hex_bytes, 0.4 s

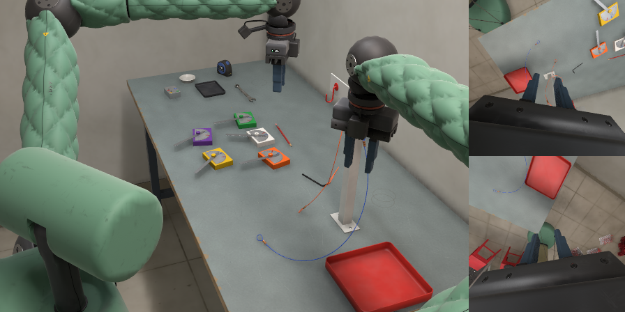R 234 567 872, 0 100 0, 86 0 -51, 30. L 103 554 1213, 1 100 0, 26 0 97, 30. Camera 1010, -1 53 85, 100 1 0

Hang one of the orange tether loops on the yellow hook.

8068068028008007FFB998F87D37AD8008007FFB9B
